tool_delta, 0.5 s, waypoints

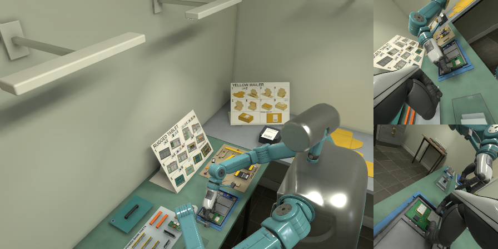R 90 1134 924, 2 100 -6, -52 -4 -85, 13, tips 18 27 107, 17 65 108, 7 45 63. L 4 1074 829, -1 100 0, -13 0 -99, 0, tips 21 -44 80, 18 -47 124, 6 -43 74. Base. Camera 1145, -1 55 84, 100 2 0

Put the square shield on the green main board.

R500500502499501499503t500497500i500501499m500499501 L500500500t500500500i500499500m500500500
